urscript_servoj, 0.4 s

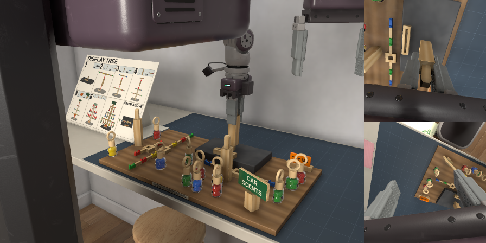R joints 23 -1 50 118 0 13 -57, 275 -276 341, 0 0 -100, -56 83 0, 94. L joints -23 75 15 63 -2 26 -65, 485 15 140, 0 1 -100, 100 1 0, 23. Torso joints 980. Base. Camera -295 -415 432, 74 59 -32, 62 -78 -1
servoj([0.3930, -0.0165, 0.8783, 2.0543, -0.0027, 0.2284, -0.9887]) # right
rq_move(0) # right
servoj([-0.3985, 1.3075, 0.2688, 1.1082, -0.0307, 0.4597, -1.1394]) # left
rq_move(193) # left
set_torso([0.980])
set_base([0.000, 0.000, 0.0000])

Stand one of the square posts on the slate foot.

servoj([0.3942, -0.0153, 0.8782, 2.0531, -0.0021, 0.2289, -0.9904]) # right
servoj([-0.3958, 1.3700, 0.2637, 1.0592, -0.0176, 0.4419, -1.1531]) # left
rq_move(254) # left
set_base([0.000, 0.000, 0.0001])
